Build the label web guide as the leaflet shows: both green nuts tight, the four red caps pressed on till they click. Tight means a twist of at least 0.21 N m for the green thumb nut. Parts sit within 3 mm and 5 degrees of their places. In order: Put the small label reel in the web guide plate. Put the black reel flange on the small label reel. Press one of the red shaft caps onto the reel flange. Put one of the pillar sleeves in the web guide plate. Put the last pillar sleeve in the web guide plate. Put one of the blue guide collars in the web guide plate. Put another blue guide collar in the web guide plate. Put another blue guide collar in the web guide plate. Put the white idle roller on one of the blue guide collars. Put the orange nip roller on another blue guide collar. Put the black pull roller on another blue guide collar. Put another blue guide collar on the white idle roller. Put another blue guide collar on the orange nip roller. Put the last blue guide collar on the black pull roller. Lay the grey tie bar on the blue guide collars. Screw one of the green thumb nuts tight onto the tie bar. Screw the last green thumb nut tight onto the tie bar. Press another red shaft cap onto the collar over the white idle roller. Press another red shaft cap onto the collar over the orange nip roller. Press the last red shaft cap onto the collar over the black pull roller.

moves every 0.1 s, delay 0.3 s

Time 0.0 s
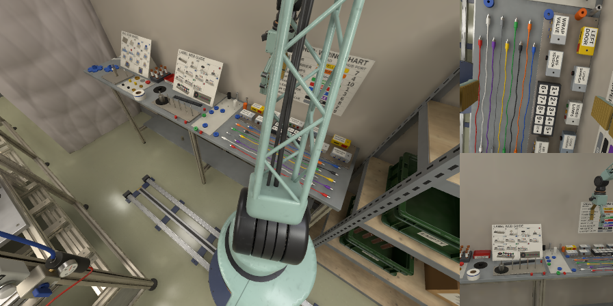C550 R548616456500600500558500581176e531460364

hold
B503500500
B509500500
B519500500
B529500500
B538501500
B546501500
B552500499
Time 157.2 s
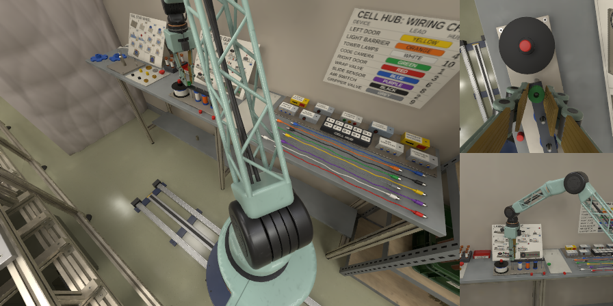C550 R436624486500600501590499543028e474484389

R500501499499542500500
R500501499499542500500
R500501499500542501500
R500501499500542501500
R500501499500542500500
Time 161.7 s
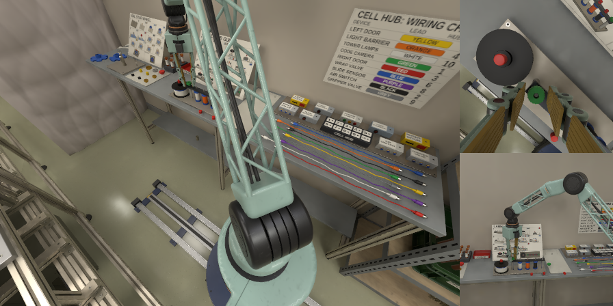C550 R436626486500600500598500518039e474485390

R500500500500458500500
R500500500500458500500
R500500500500458500500
R500500500500458500500
R500500500500458500500
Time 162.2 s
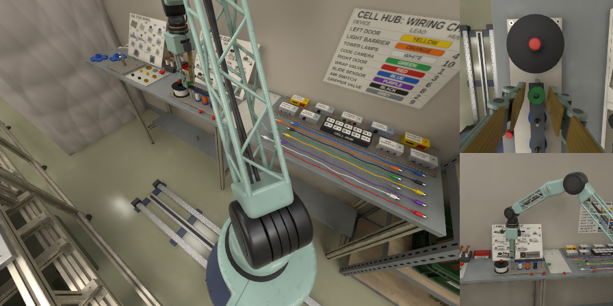C550 R436626486500600500558500582039e474485390

R500500500500458500500
R500500500500458500500
R500500500500459500500
R500500500500458500500
R500500500500458500500
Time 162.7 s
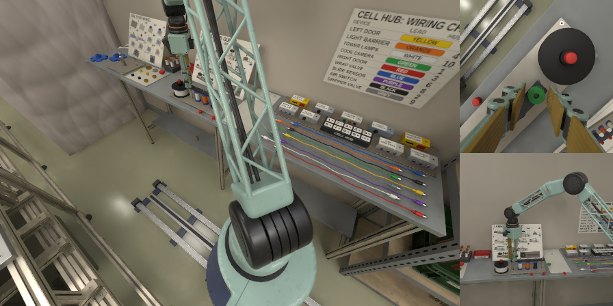C550 R436626486500600500484500599039e474485390

R500500500500458500500
R500500500500459500500
R500500500500459500500
R500500500500472500500
R500500500500488500500
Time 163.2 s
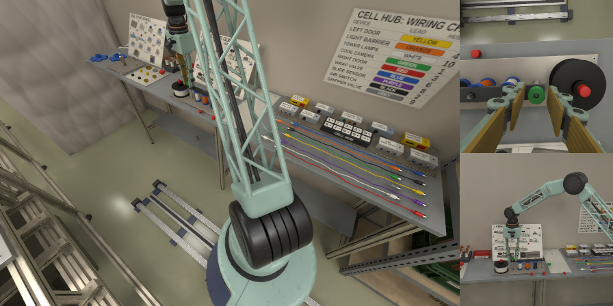C550 R436626486500600500424500565039e474485390

hold
hold
R500500500500501500461
hold
hold
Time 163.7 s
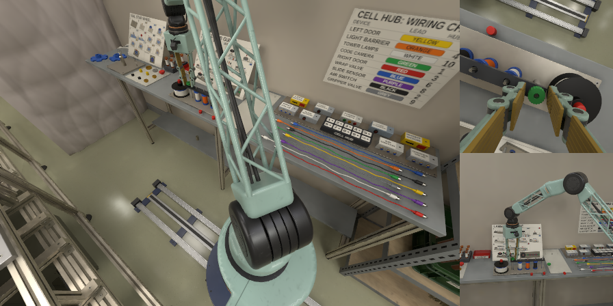C550 R436626486500600500407500537039e474485390

hold
hold
hold
hold
hold
R500500500500501500500
